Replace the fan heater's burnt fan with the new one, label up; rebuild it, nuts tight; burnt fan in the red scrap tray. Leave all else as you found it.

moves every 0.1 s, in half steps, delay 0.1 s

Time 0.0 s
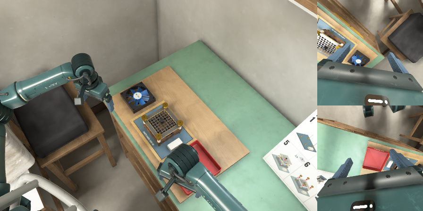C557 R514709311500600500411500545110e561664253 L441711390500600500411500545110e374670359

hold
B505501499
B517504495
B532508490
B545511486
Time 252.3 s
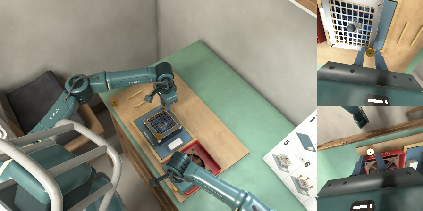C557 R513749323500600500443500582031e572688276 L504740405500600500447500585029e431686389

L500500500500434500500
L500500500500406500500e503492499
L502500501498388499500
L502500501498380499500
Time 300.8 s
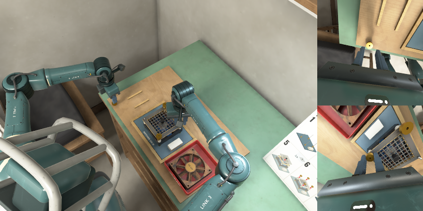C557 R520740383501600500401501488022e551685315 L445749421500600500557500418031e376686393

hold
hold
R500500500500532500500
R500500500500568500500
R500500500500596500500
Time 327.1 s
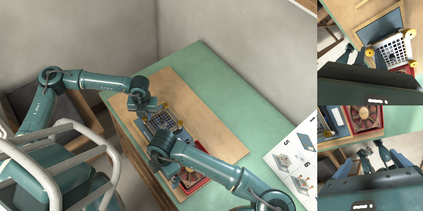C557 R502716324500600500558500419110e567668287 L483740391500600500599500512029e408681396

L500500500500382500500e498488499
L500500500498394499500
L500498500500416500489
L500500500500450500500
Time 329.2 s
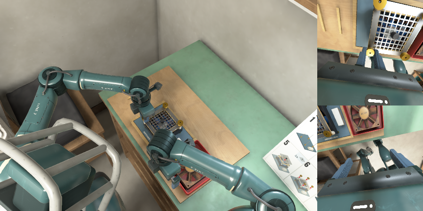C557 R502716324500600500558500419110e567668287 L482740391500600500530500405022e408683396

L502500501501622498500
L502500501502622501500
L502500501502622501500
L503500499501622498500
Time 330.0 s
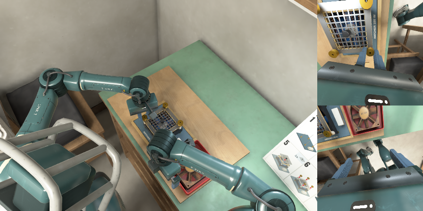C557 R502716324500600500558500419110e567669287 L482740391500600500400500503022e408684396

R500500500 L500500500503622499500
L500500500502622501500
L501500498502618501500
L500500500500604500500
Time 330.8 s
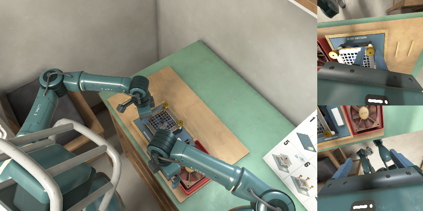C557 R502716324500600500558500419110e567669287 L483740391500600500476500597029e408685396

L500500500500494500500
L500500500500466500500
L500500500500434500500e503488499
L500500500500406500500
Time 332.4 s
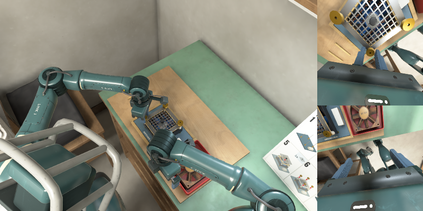C557 R502716324500600500558500419110e567669287 L483740391500600500500500400029e408683396

L500500500498380499500
L500500500498380499500
L500500500500378500500
L500500500500378500500e503490499
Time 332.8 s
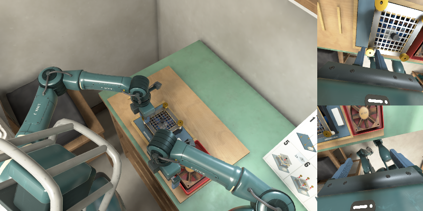C557 R502716324500600500558500419110e567669287 L483740391500600500579500438029e408683396

L500500500500380500500
L500500500498380499500
L500500500498378499500
L500500500500378500500
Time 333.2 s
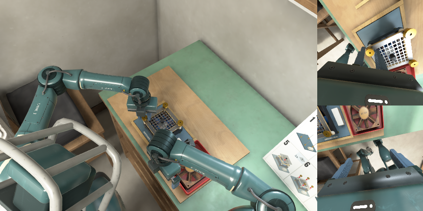C557 R502716324500600500558500419110e567668287 L483740391500600500599500511029e408681396

L500500500500382500500
L501500498500396500500
L500500500498416499489e498490499
L500500500498450499500
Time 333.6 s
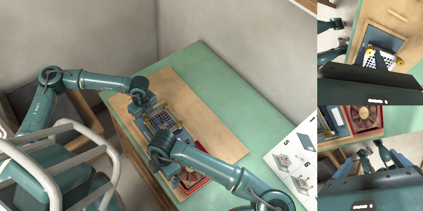C557 R502716324500600500558500419110e567668287 L483740391500600501560500580029e408680395

hold
hold
hold
hold
L500498500500534500500
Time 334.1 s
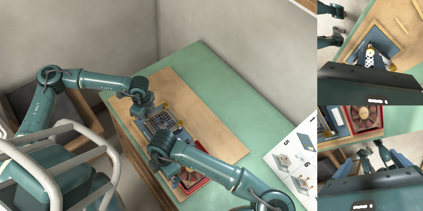C557 R502716324500600500558500419110e567669287 L483740391500600500548500588022e408680395

L500498500502570501500
L500498500502596501500
L500498500502612501500
L500498500502620501500
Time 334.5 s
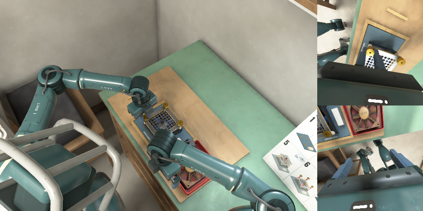C557 R502716324500600500558500419110e567669287 L482740391500600500586500550022e408681395

L502498501502620501500
L502498501500622500500
L502498501500622500500
L502498501501620498500
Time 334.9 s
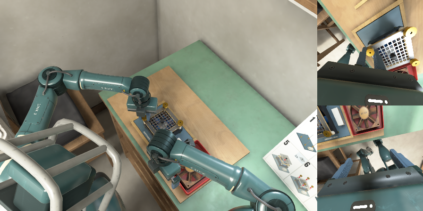C557 R502716324500600500558500419110e567669287 L482740391500600500589500454022e408683396

L502498501501622498500e500496500
L502498501501622498500
L502498501501622498500
L502498501503622499500
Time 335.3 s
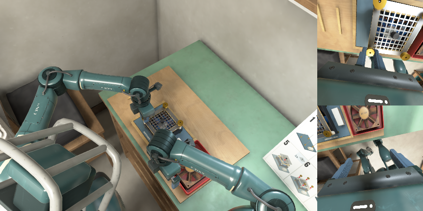C557 R502716324500600500558500419110e567668287 L482740391500600500519500402022e408683396

L502498501503622499500
L503498499500620500500
L503498499500620500500
L503498499501622498500
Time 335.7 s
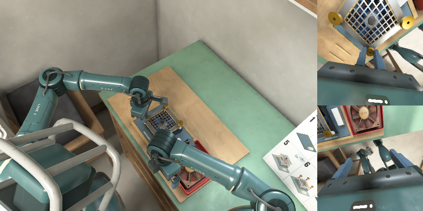C557 R502716324500600500558500419110e567668287 L482740391500600500435500424022e408684396

L503498499501622498500
L503498499501622498500e500498500
L501498498502622501500
L501498498502622501500
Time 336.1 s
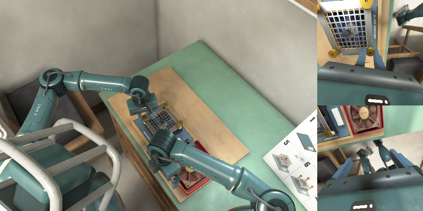C557 R502716325500600500558500419110e567668287 L482740391500600500400500492022e408684396

L501498498500622500500
L501498498500622500500
L501498498500618500500
L500498500500604500500
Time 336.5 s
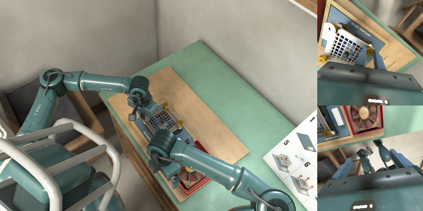C557 R502716325500600500558500419110e567668287 L482740391500600500440500580022e408685396

L500498500500584500510
L500498500500550500507
hold
hold
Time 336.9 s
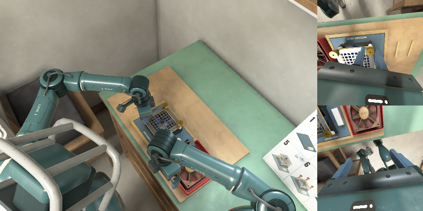C557 R502716324500600500558500419110e567668287 L483740391500600500476500597029e408685396

L500502500500494500500e503492499
L500500500500466500500
L500498500500434500500
L500500500500406500500
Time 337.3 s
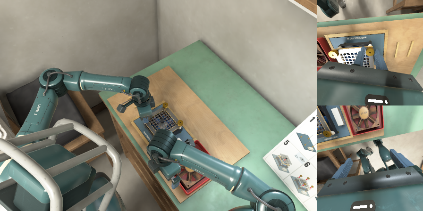C557 R502716324500600500558500419110e567669287 L483740391500600500453500588029e408684396

L500500500500388500500
L500500500498380499500
L500500500498380499500
L500500500500378500500
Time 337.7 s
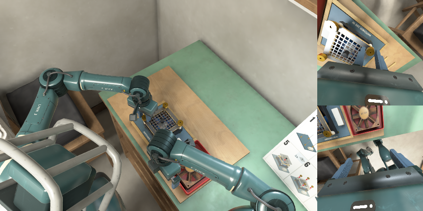C557 R502716324500600500558500419110e567669287 L483740391500600500403500522029e408684396

L501500498500378500500
L500500500498378499500e500494500
L500500500498380499500
L500500500500380500500
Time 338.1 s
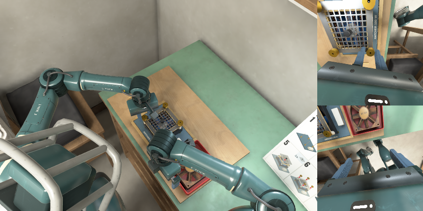C557 R502716324500600500558500419110e567668287 L483740391500600500422500438029e408683396

L500502500500378500500
L500500500500378500500
L500500500498378499500
L500500500498378499500e496490500
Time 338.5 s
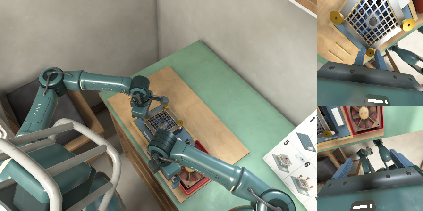C557 R502716324500600500558500419110e567668287 L483740391500600500489500401029e408683396

L500500500500378500500
L500498500500380500500
L500500500500380500500
L500500500500378500500
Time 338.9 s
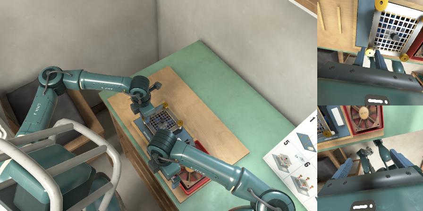C557 R502716324500600500558500418110e567669287 L483740391500600500571500429029e408682396

L500500500500378500500
L500500500498378499500
L500500500498378499500
L500500500500378500500
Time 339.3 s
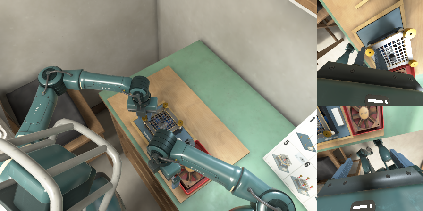C557 R502716324500600500558500419110e567669287 L483740391500600500599500512029e408682396

L500500500500382500500e503492499
L500500500500396500500
L500500500498416499485
L500500500498452499500
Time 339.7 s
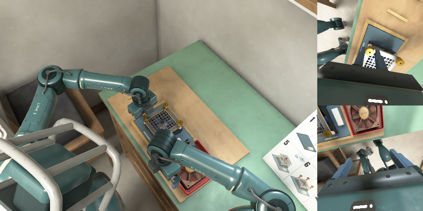C557 R502716324500600500558500419110e567668287 L483740391500600500554500584024e408681395

L500500500500482500500
hold
hold
hold
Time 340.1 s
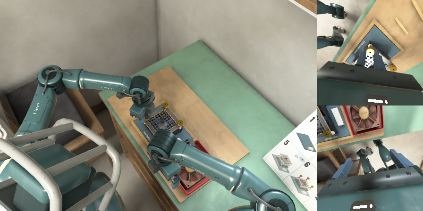C557 R502716324500600500558500419110e567668287 L483740391500600500547500588021e408681395

L500500500500534500490
L500500500500570500500
L500500500502594501500
L500500500502606501500
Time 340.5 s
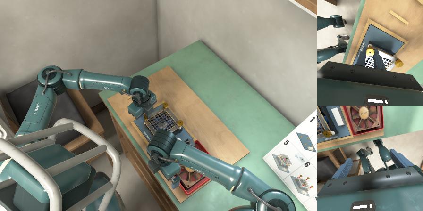C557 R502716324500600500558500419110e567668287 L482740391500600500580500560021e408681395

L500500500500612500500
L502500501500612500500e500500500
L502500501500612500500
L502500501501612498500
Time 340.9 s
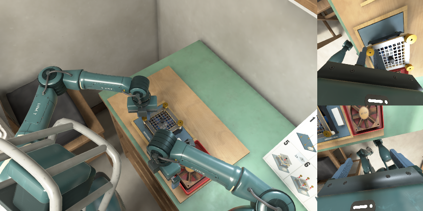C557 R502716324500600500558500419110e567668287 L482740391500600500598500482021e408682395

L502500501501614498500
L502500501501614498500
L502500501501612498500
L502500501503612499500
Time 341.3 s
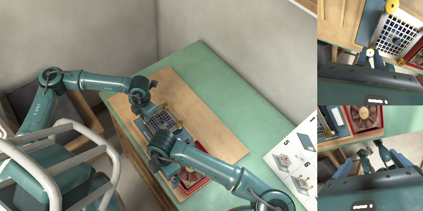C557 R502716324500600500558500419110e567668287 L482740391500600500544500410021e408683396

L502500501503614499500e503496499
L502500501500614500500
L502500501500614500500
L503500499501610498500
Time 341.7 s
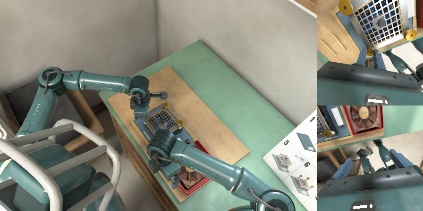C557 R502716324500600500558500419110e567669287 L482740391500600500472500404021e408683396

L503500499501600498500
L503500499503586499500
L503500499503572499500
L503500499500560500500
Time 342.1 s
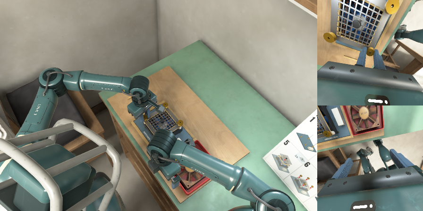C557 R502716324500600500558500419110e567669287 L482740391500600500416500445021e408684396

L503500499500556500500
L501500498500554500500
L501500498500554500500
L501498498500552500500
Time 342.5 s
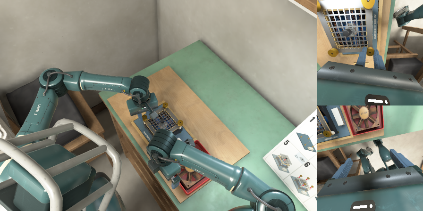C557 R502716324500600500558500419110e567669287 L482740391500600500403500476021e408684396

L501498498500542500500
L500500500500498500500
hold
hold
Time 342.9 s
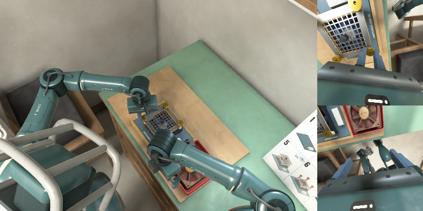C557 R502716324500600500558500419110e567669287 L482740391500600500401500486021e408685396

hold
hold
L500500500500498500510
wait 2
L500498500
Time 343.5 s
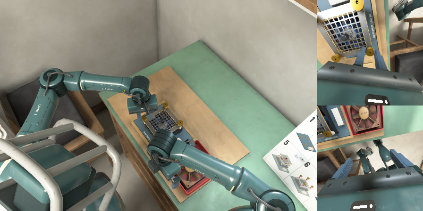C557 R502716324500600500558500419110e567669287 L482740391500600500401500485031e408685396

L500484500
L499468502500498500500
L491452504500488500500
L480442509500472500540
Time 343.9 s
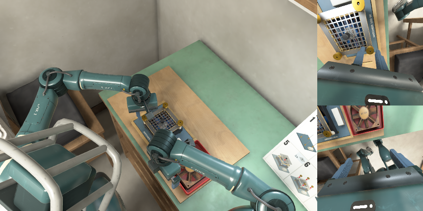C557 R502716324500600500558500419110e567669287 L482734391500600500402500481031e408682396

L462452517498444499540
L445466525498420499540
L435476531500406500540
L431476533500400500540
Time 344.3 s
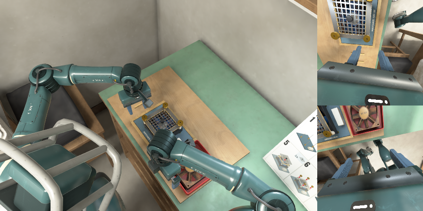C557 R502716324500600500558500419110e567669287 L473726395500600500419500441060e397678396

L432476532500400500540e434484493
L432476532499400502537e436482490
L432476532499400502500
L434476533500400500500
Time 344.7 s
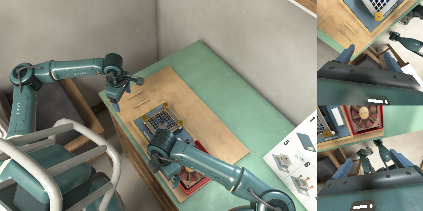C557 R502716324500600500558500419110e567669287 L456720403500600500490500400100e383675394

L435476531500404500500
L441478528500414500500
L457484521500436500500
L471490513500458500500
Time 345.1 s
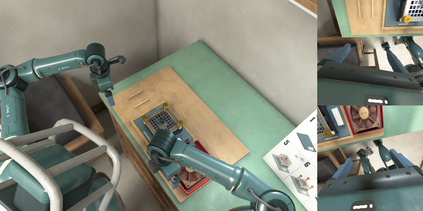C557 R502716324500600500558500419110e567669287 L445716408500600500546500411110e373675391

L487496506500480500500
hold
hold
hold
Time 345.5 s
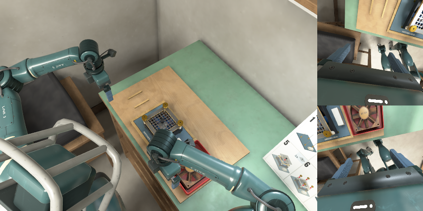C557 R502716324500600500558500419110e567669287 L443715409500600500558500418110e372675391

hold
hold
hold
hold
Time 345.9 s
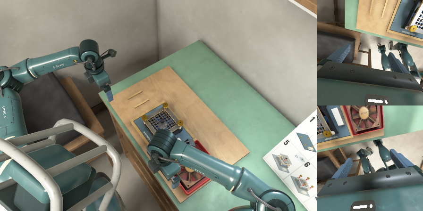C557 R502716324500600500558500419110e567669287 L443715409500600500557500418110e372675391

hold
hold
hold
hold
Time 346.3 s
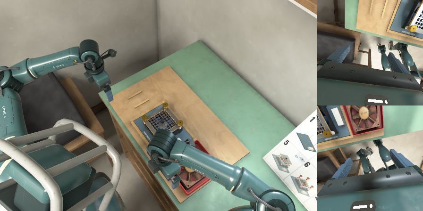C557 R502716324500600500558500419110e567669287 L443715409500600500557500418110e372675391

done
